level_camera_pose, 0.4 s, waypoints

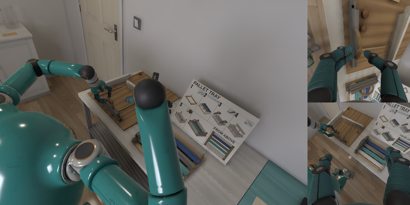R 26 425 475, 5 73 68, 99 6 -13, 126, tips 0 -75 146, 12 74 147, -12 74 147. L -216 740 858, 28 92 28, 67 -40 63, 24, tips 0 21 146, 12 -20 146, -12 -20 147. Base. Camera 1683, 7 66 75, 99 -10 0
R507606369505573568599506487126t500500500i500500500m500500500 L446685465528592528567460563024t500500500i500500500m500500500 B500500500

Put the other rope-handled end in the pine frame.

L449692467530591528566459563024t500499500i500501500
